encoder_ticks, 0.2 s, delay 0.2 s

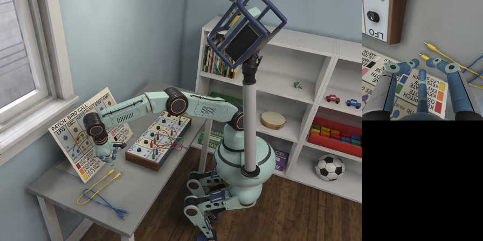R joints -32 51 41 -14 91 -28, 531 291 832, -13 -23 -96, 47 84 -27, 18, tips 0 -17 147, 15 9 146, -15 8 147. Torso joints 122. Base. Camera 155 1247 1787, 6 -81 -58, -99 -12 7
1686,2628,2519,1893,3085,1735,18,0,-17,147,15,9,146,-15,8,147,122,0,0,2048

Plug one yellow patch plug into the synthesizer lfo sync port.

1687,2638,2525,1892,3067,1744,18,0,-17,147,15,9,146,-16,9,147,122,0,0,2048
